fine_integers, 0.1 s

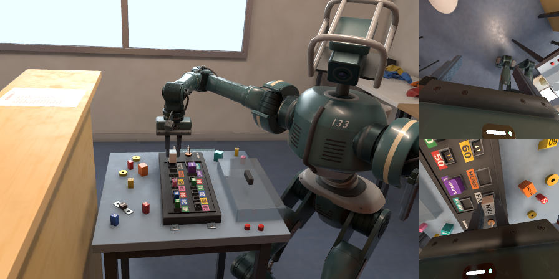R 375 -363 81, 0 0 -100, 84 -54 0, 23. L 392 408 261, 0 0 -100, 0 -100 0, 110. Base. Camera 1020 497 620, -62 -66 -41, -75 66 6
37509,-36275,8096,27541,15080,62,2263,39167,40794,26125,31416,2,-6,11000,0,0,0

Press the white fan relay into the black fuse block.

37533,-36275,7894,27572,15023,62,0,39161,40786,26133,31417,1,-2,11000,-7,-1,-1
